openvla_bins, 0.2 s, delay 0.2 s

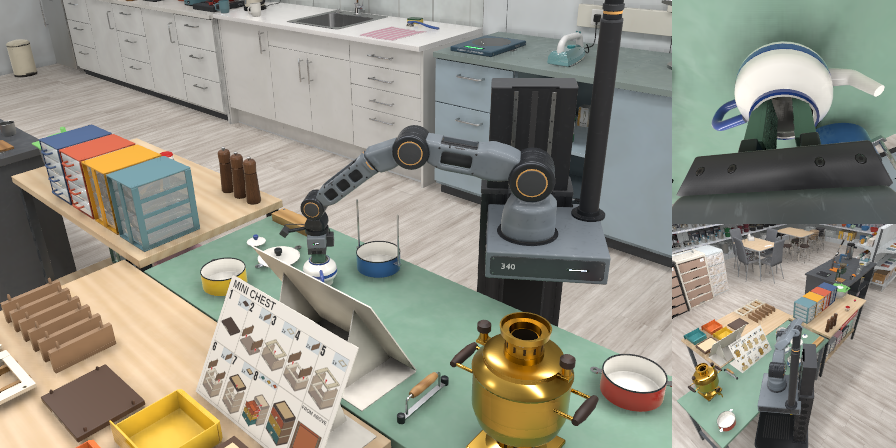R -50 112 2051, 6 89 45, 5 -45 89, 20. Base. Camera 1816, -6 -89 -45

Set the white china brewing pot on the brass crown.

128 119 124 128 128 128 60 128 128 128
